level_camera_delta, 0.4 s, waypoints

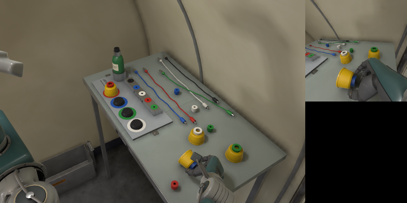R 143 762 521, -45 71 53, 77 0 64, 30, tips 15 15 124, 15 78 125, 6 44 74, -10 40 66, -22 39 60. Base. Camera 794, 0 67 74, 100 0 0

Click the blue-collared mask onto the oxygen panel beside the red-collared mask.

R500500500500500500489t500508500i500491500m500500499r500500500l501500499 B500500500
